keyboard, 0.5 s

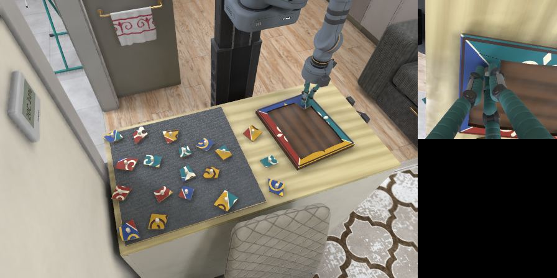R 407 883 851, 0 100 0, 97 0 -25, 10. Base. Camera 921, 0 81 59, 100 0 0

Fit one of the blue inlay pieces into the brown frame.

> z15
